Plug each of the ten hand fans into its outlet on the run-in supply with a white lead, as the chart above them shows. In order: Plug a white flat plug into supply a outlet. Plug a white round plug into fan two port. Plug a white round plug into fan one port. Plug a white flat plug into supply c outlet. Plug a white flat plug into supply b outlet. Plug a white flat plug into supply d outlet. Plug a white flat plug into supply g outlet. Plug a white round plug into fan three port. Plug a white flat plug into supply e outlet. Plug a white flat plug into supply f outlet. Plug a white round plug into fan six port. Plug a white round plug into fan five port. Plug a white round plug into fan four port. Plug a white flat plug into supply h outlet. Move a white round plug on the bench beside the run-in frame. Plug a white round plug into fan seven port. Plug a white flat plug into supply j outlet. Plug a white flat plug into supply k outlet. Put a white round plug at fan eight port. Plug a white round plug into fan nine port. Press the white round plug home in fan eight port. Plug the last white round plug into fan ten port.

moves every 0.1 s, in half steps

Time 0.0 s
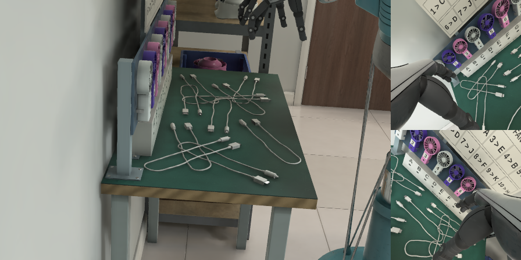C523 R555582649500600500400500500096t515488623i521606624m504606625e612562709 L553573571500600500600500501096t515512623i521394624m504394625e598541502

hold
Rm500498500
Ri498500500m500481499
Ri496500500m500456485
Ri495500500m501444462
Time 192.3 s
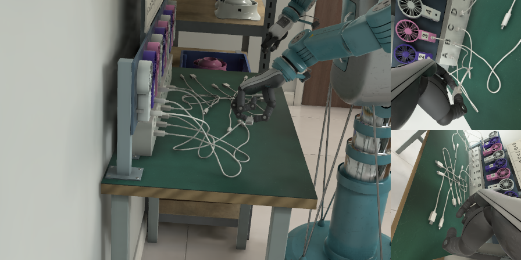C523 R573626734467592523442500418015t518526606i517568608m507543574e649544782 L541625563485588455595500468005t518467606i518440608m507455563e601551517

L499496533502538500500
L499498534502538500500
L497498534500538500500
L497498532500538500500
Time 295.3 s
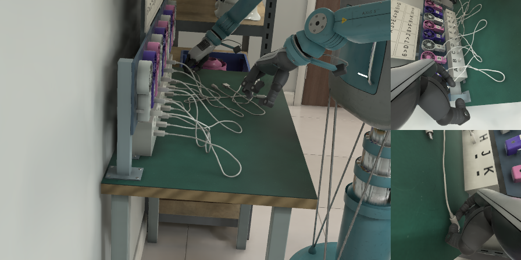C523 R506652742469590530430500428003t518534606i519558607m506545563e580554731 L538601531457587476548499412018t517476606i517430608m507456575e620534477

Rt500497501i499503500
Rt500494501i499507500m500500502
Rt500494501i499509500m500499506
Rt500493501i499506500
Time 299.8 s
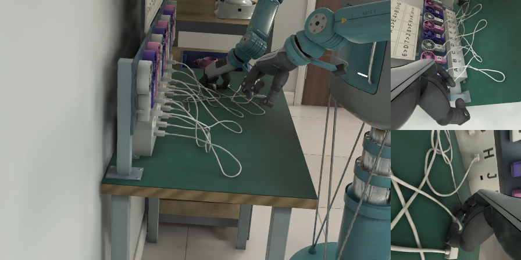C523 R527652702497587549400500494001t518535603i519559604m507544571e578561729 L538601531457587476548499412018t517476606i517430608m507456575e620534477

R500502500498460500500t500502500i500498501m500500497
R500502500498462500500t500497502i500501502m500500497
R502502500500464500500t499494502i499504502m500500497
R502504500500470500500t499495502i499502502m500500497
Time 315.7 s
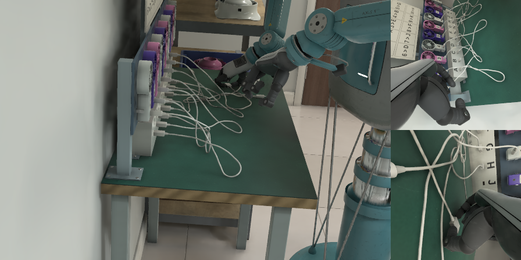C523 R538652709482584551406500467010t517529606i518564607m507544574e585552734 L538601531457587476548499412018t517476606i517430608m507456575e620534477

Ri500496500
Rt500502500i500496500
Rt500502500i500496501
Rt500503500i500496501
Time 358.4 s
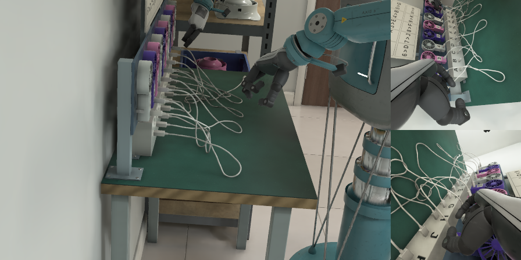C523 R501614693453588503494501400012t518527606i518565607m507543571e584545734 L538601531457587476548499412018t517476606i517430608m507456575e620534477

R530490504500520500500m499500504
R525498508498530498500i500500501
R518504510498536498500
R514506511500538498500
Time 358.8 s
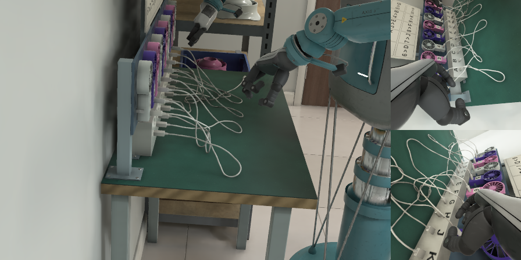C523 R506614695456589514472501404011t517528606i518566608m506543574e591541736 L538601531457587476548499412018t517476606i517430608m507456575e620534477

R512504511500536498500
R512502509498536498500
R514504511498538498500
R514504511498538498500e517498506
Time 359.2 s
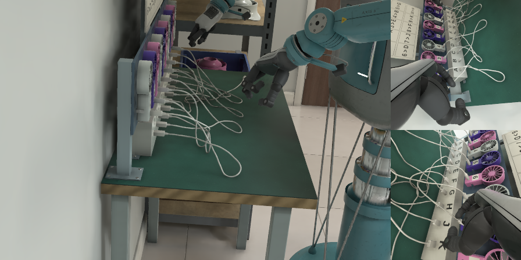C523 R509615698463590524447501415011t517528606i518566608m506543574e594538737 L538601531457587476548499412018t517476606i517430608m507456575e620534477

R513506513498540500500
R518508518498540500500
R526514522500538500500
R529518527500538500500
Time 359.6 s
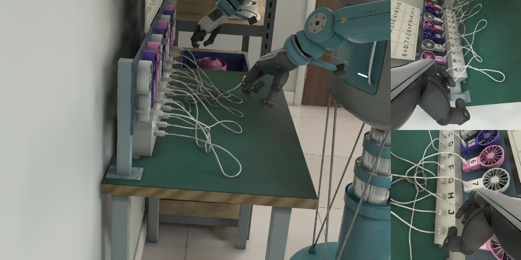C523 R514617702471590533426501433011t517528606i518566608m506543574e597538738 L538601531457587476548499412018t517476606i517430608m507456575e620534477

R532520532500538500500
R534520532500538500500
R534520530500538500500
R534520532500540500500
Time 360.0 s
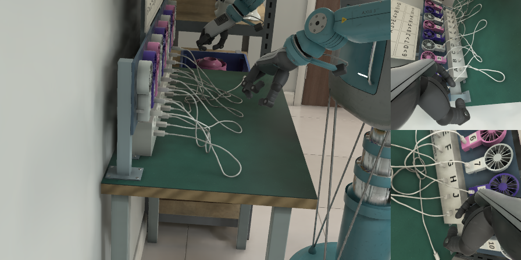C523 R521621709481590540410501456011t517528606i518566608m506543574e600538739 L538601531457587476548499412018t517476606i517430608m507456575e620534477

R535522534500540500500
R538524533502538500500
R540526533502538500500
R548530535502538500500
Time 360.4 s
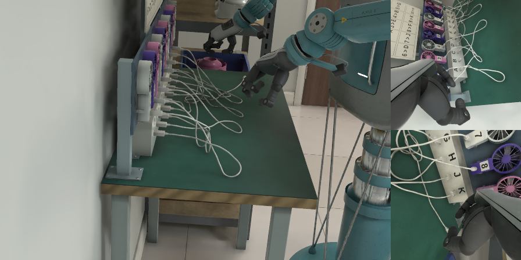C523 R530626717493590544401500484011t517528606i518566608m506543574e601539739 L538601531457587476548499412018t517476606i517430608m507456575e620534477

R557536539502538500500
R567542541504536499500
R571544542504536499500
R571544542504536499500
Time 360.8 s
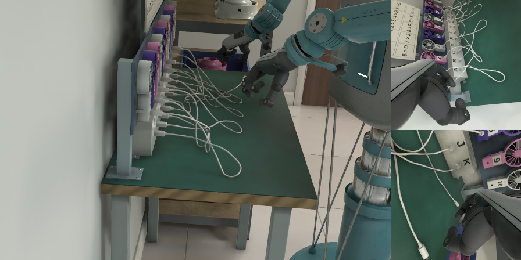C523 R544635726505589546401500511011t517528606i518566608m506543574e601539739 L538601531457587476548499412018t517476606i517430608m507456575e620534477

R567542541504534499500
R552532532504526499500
R533520519502518498500
R514508509
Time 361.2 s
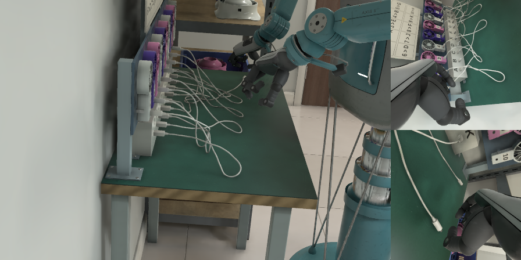C523 R554641732514588546404500528011t517528606i518566608m506543574e599541738 L538601531457587476548499412018t517476606i517430608m507456575e620534477

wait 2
R500500500
R500502500
R500512500
R500524498
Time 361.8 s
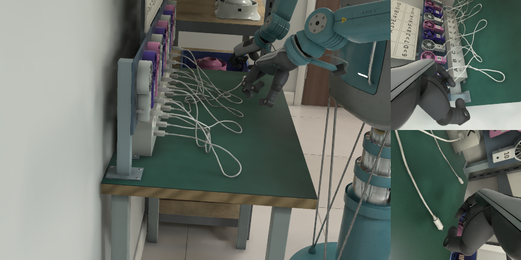C523 R555642732514587546404501528011t517528606i518566608m506543574e599541738 L538601531457587476548499412018t517476606i517430608m507456575e620534477

R500534498500502500500
R500538498
R502536498
R500528498
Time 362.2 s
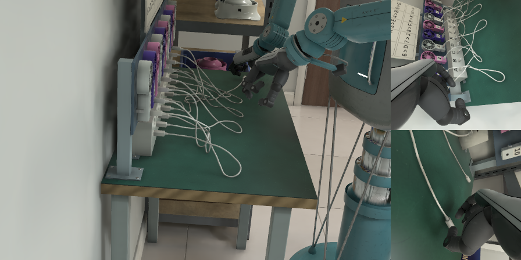C523 R555650732514587546404501529011t517528606i518566608m506543574e593546737 L538601531457587476548499412018t517476606i517430608m507456575e620534477

R500520500500500502500
R500512500
R502508498
hold
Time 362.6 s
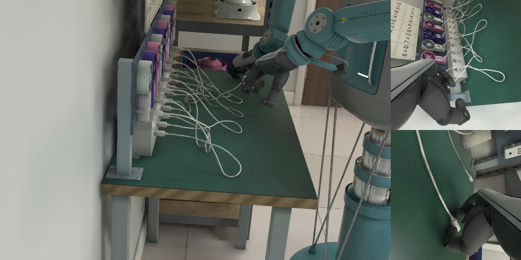C523 R555652732513588547404499529011t517529606i517566607m506543574e591547736 L538601531457587476548499412018t517476606i517430608m507456575e620534477

Rt501505501i501496501
hold
Rt501504500
Ri500495500
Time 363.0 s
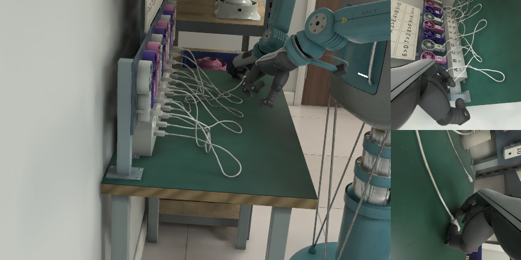C523 R554652732513588546404499529006t517533606i518564608m506543574e591547736 L538601531457587476548499412018t517476606i517430608m507456575e620534477

Rt500501500i500495500
Rt500501500
Rt500502500i500495500
Rt500502500
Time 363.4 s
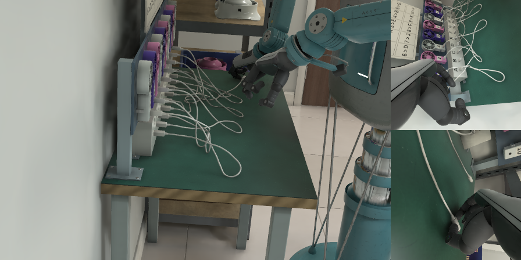C523 R554652732513588546404499529002t517534606i518560607m506543574e591547736 L538601531457587476548499412018t517476606i517430608m507456575e620534477

Rt500503501i500496501
Ri500496501
Rt501501499i500498499
Rt502509494i502490494m500501498
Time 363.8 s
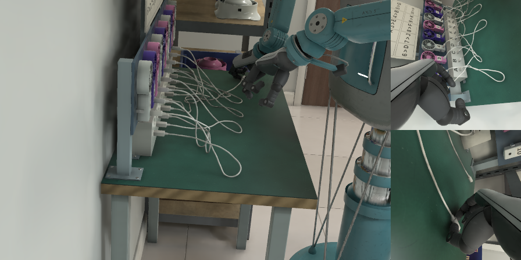C523 R554652732513588546404499529000t517536607i518559608m506543574e591547736 L538601531457587476548499412018t517476606i517430608m507456575e620534477

Rt503517488i504483488m500500497
R502506500500500498500t503519487i504481488
R502498500t503520488m500500497
R502486498m500500497
